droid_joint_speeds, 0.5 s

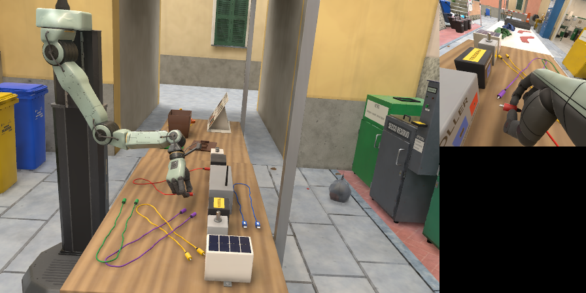R joints -76 27 72 -39 -79 100, 364 616 53, 11 38 -92, 96 -27 1, 1, tips 23 41 129, 27 68 131, 8 54 76, -14 51 67. Torso joints 690. Base. Camera 1723 696 697, -96 3 -29, 1 100 7

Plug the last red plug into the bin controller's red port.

[0.07, 0.06, -0.21, 0.11, 0.36, -0.23, 1.00, 0.002, 0.014, -0.009, 0.003, -0.011, -0.009, 0.000, 0.000, 0.000, 0.000, 0.000, 0.000, 0.000, 0.000, 0.000, 0.000]
